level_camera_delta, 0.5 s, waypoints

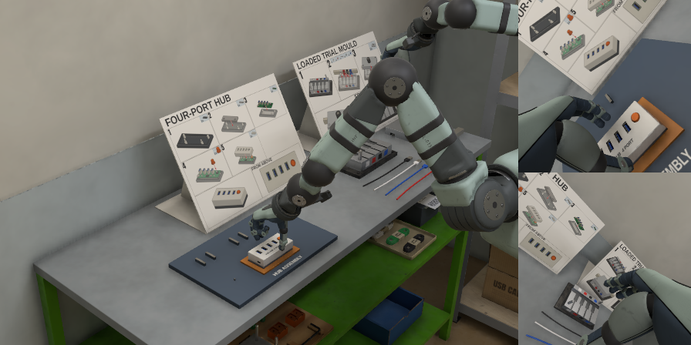R 336 595 1590, 0 100 0, -57 0 82, 81, tips 13 -10 103, 18 89 104, 3 90 105, -11 90 102. L 31 880 1298, 0 100 0, 75 0 -67, 53, tips 12 -6 104, 20 -72 106, 5 -72 105, -8 -34 55. Camera 938, 0 48 88, 100 -1 0

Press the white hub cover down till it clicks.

R499501500 L499501500500500500476t500487500i500513500m500514500r500500501
